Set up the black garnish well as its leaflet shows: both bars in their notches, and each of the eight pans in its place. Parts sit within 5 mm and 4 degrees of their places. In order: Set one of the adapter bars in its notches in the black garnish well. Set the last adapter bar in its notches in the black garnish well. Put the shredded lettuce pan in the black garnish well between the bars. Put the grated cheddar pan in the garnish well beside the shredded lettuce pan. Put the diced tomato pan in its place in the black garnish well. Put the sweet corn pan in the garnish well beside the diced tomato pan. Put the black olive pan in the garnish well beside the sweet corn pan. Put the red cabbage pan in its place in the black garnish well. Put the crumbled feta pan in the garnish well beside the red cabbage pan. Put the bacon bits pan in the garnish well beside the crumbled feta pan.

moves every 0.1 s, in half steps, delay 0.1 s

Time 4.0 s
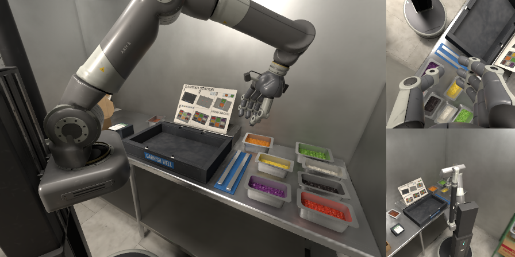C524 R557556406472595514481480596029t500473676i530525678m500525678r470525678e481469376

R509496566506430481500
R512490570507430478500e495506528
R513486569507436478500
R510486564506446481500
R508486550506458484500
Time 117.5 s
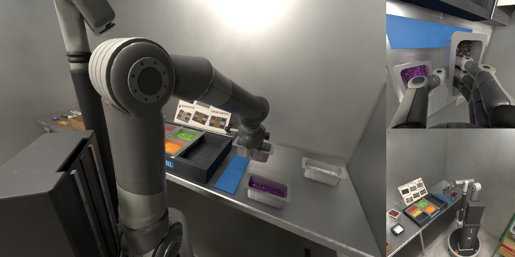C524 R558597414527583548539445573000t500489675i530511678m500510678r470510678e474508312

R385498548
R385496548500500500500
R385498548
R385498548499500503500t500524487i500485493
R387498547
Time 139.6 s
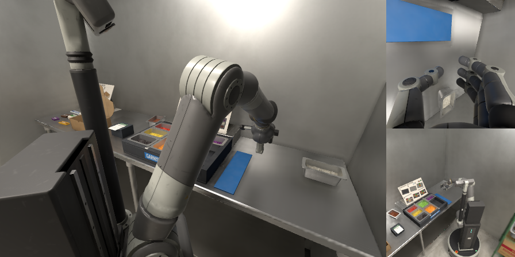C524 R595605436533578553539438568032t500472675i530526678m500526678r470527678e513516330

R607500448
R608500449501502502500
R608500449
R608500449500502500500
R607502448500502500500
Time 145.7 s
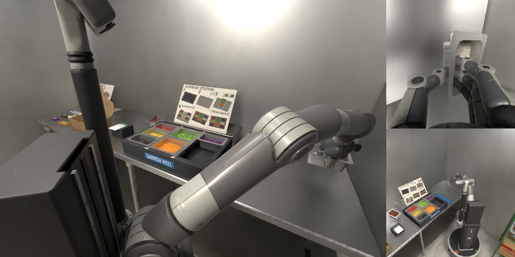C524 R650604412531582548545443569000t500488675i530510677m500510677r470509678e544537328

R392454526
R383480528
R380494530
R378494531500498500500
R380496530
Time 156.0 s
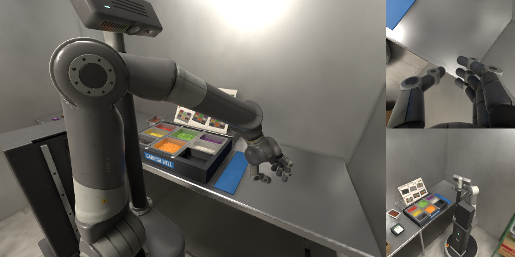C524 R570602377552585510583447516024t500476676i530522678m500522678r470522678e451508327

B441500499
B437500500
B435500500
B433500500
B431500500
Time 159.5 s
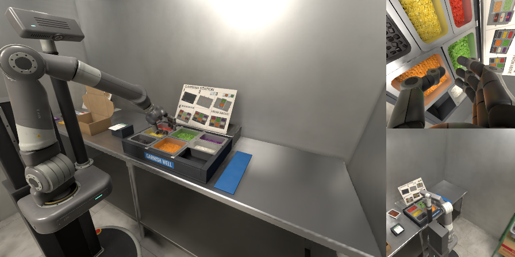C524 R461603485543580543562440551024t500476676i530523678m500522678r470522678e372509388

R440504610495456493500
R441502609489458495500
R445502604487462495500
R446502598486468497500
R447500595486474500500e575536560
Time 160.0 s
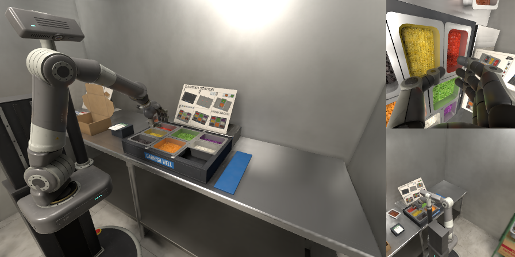C524 R445604514529582549533444575024t500476676i530523678m500522678r470522678e396514394

R448500594487480502500
R448502594486486505500
R447502595486494507500
R447502595487500509500
R448506594487500509500
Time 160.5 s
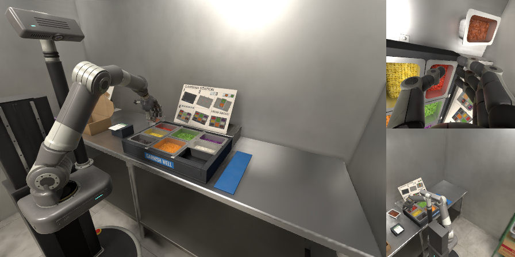C524 R429605543517591538526458587024t500476676i530523678m500522678r470522678e408527419

R451512590487500509500
R455520582487500509500
R462530568487500509500
R474536547490500507500
R490538521495500503500
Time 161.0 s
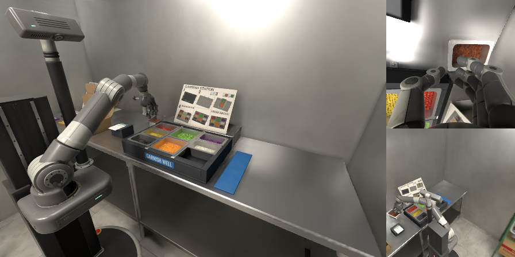C524 R418611562509596526529473592024t500476676i530523678m500522678r470522678e405546447

R499528503
R501512497
R500502500500500500500
hold
hold
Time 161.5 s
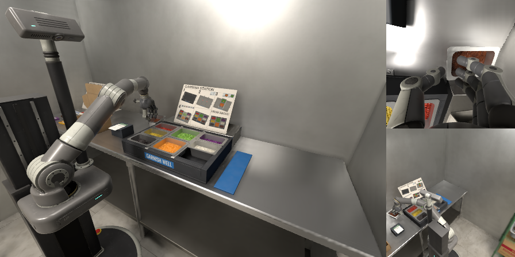C524 R417616564508597524529474592024t500476676i530523678m500522678r470522678e405548448

hold
hold
hold
R500520500
R498538501
R499542503
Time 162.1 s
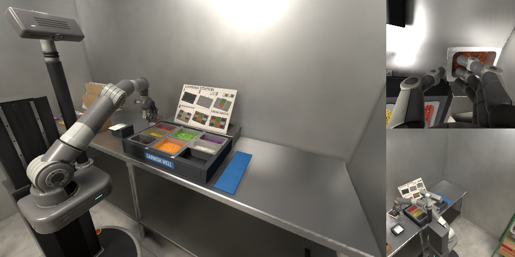C524 R417620564508597524529475592024t500476676i530523678m500522678r470522678e406549448

R501534502
R501528502
R502522506t500503500i500496500m500497500r500497500
R502512506t500506498i500497499m500496499r500497499
R501502504t500516494i500492497m500491497r500492497
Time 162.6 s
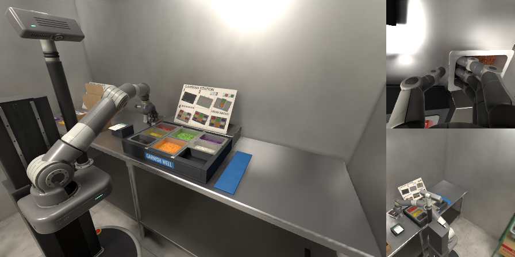C524 R418627565508597524529474592019t500478675i530520678m500520678r470520678e407552450

Rt500524489i500488496m500486495r500487496
Rt500520491i500489497
R500498500t500514494i500492498r500492498
Rt500511496i500494499m500492498r500494499
R500500500500500500500
Rt500513495i500493498r500493498
Rt500514494m500492498
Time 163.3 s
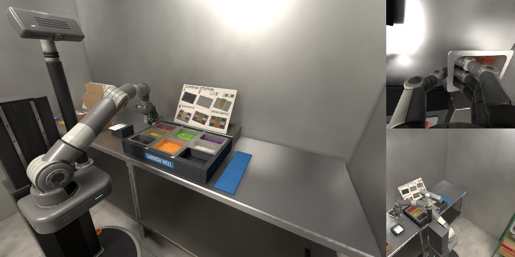C524 R418627566508596525529474592006t500485673i530515676m500514677r470514676e407552450

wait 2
R501498497512500496500e516480477
R501494497524500493500
R499488496532500490500t500516494i500492498m500491497r500492498
R496486498534500489500t500517492i500492497m500490496r500491497
R496484498536500489500t500516492i500491496m500490495r500490496
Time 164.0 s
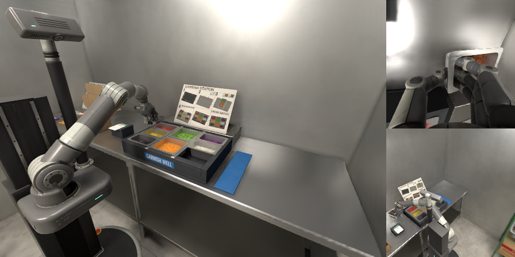C524 R418626566514589543527455585000t500490672i530512676m500512677r470513676e410541438

R499478498536500489500i500490496m500489495r500489496
R499464498533500492500t500517491i500488495m500486494r500487495
R498452497527500493500t500517492i500487495
R498432497514506495500
R500418493506516498500
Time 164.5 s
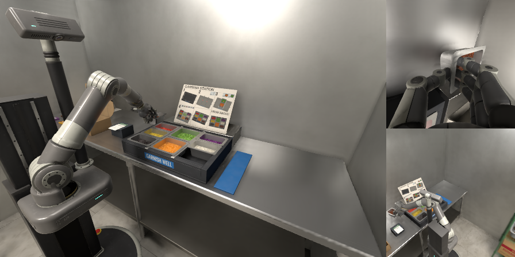C524 R418617566522573565523432569000t500491671i530513677m500513677r470513677e403530428

R512410472502528499500
R531416442500538500500e459460458
R545440418500542500500
R557470402500544500500
R560488397499544498500
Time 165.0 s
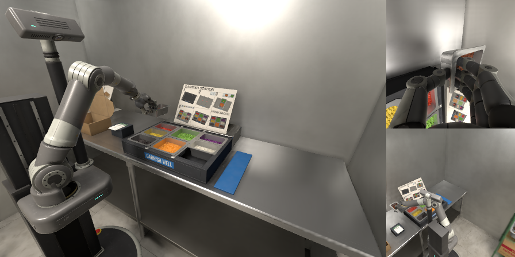C524 R426598552540573556543431559000t500491672i530513677m500513677r470513677e392519417

R561494395497544499500
R561498395498544501500
R561500395500544500500t500516492r500485493
R559500396499546498500
R560498397497548499500
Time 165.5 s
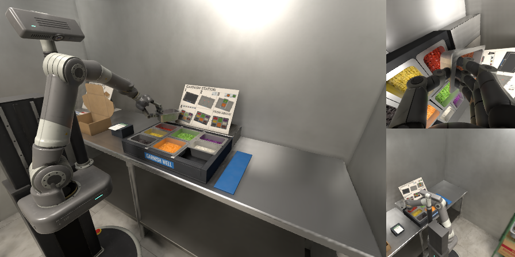C524 R442597523558574535564432537000t500491672i530513677m500513677r470513677e384514406

R562498396497548499500
R562498396498546501500
R560498397498546501500
R562500396497546499500
R564500395499544498500
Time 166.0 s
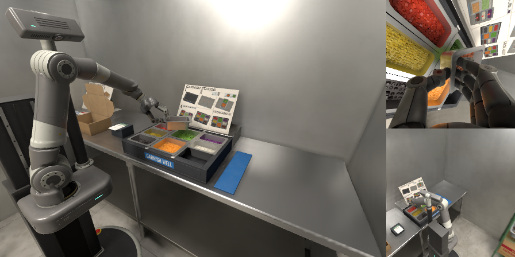C524 R459597494565575507575434507000t500491672i530513677m500512677r470513677e382512401

R562498396499542498500
R561498395497542499500t500515493i500486494
R562498396498540501500
R564500395500538500500
R562500399499534498500
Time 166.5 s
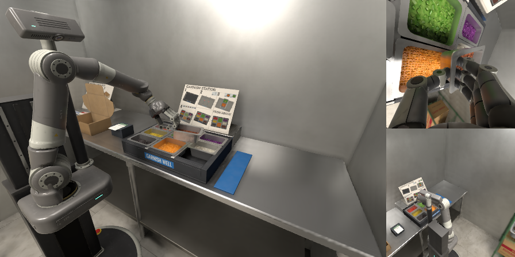C524 R476597464562576481573435478000t500491672i530513677m500512677r470513677e384512398

R552500413499526498500
R542500430499520498500
R527506452499516498500
R516514474499510498500
R506510488
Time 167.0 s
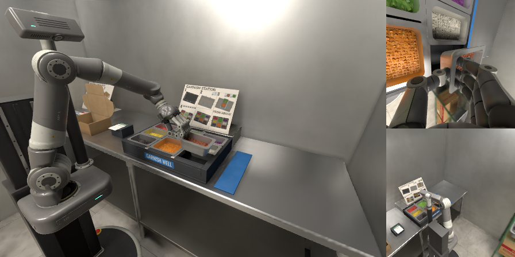C524 R487598445556577469567436462000t500491672i530513677m500512677r470513677e387512397

R501500494498502497500
hold
hold
R498498501
hold
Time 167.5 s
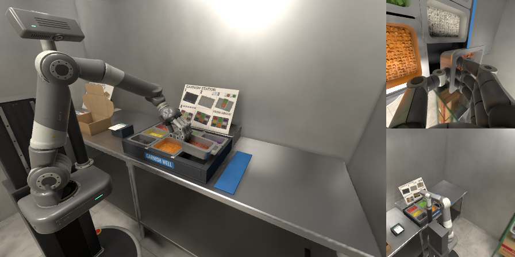C524 R488599444556576468566435462000t500491672i530513677m500512677r470513677e388512397

Rt500514494i500486493m500485493r500485493
hold
hold
R495520503497500495500
R490540507495500493500
R488550508
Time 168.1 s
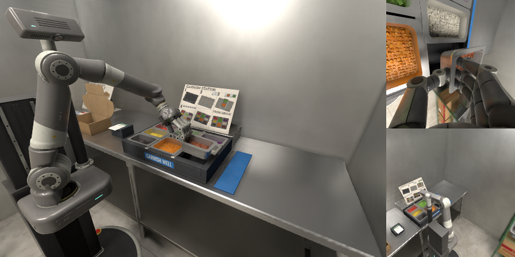C524 R487603444557575467565434463000t500491672i530512677m500512677r470512677e389513398

R491546504500500500500
R494538499505500507500
R499528498507500510500
R499520498506500508500
R500510500506500508500
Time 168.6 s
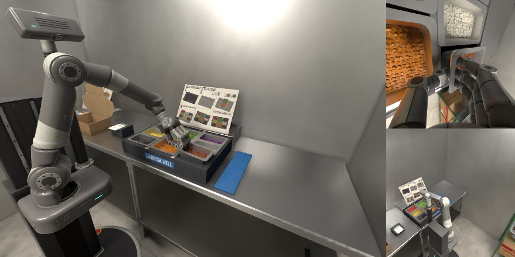C524 R486614445553579469569439460000t500491672i530512677m500512677r470512677e393514399

R500496500510498518500
R501488497516498530500t500511496i500489495m500489495r500489495
R501490497519500531500t500504499i500496499m500496499r500496499
R502496499515500526500t500499500i500501500m500501500r500501500
R502498499514500524500i500502500m500502500r500502500
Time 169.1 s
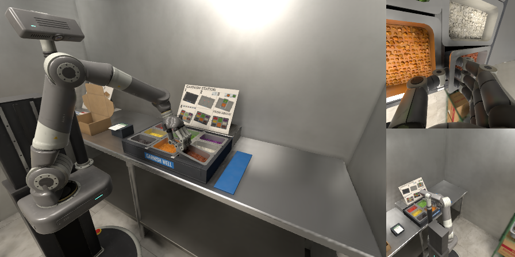C524 R486614445535592480580460454000t500490673i530512677m500512678r470513677e395514396

R502498499515500526500
R499500498515500526500
R497502502514500524500t500498499i500503500m500503500r500503500
R495500503512500521500t500497499i500504500m500504500r500504500
R496500501510500518500t500497499
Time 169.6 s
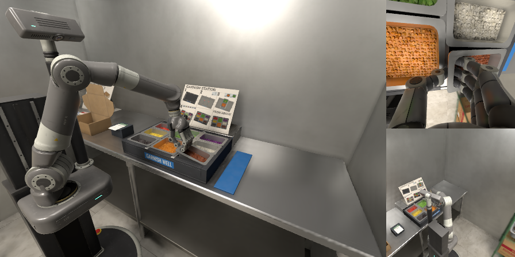C524 R485614446513599493586485451007t500486673i530516677m500516678r470516677e402516393

R499500498506500513500t500485501i500513500m500513500r500513500
R502500499505500507500t500478502i500518500m500515500r500518500
Rt500480502i500513500m500511500r500513500
Rt500491501i500505500r500505500
Rt500499501i500499500r500499500
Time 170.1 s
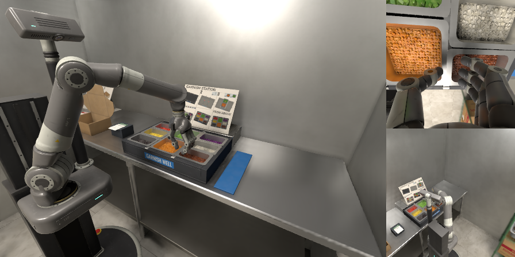C524 R485614446505600497587494451043t500465675i530533677m500531678r470533678e404517393

hold
R499498498i500499501
R499490498
R500480500
R500466500
R498454497499500498500t500495501i500505500m500505501r500505501
